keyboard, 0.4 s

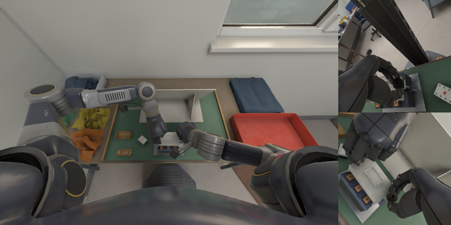R 63 534 188, 0 100 0, -38 0 93, 19, tips 13 30 124, 24 63 125, 7 64 125, -10 43 56, -22 42 51. L -66 534 190, 1 100 0, -32 0 95, 18, tips 16 -29 124, 23 -65 126, 5 -60 124, -10 -43 56, -22 -42 51. Base. Head 0 58. Camera 1472, 0 85 53, 100 0 0

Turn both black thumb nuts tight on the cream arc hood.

R> z12 thumb 1 -8 0 index 0 8 0 middle 0 5 0 ring 1 -3 2 little -1 0 1 L> z13 thumb -3 8 0 index 0 -5 0 middle 0 -10 1 ring 0 1 2 little 0 1 1
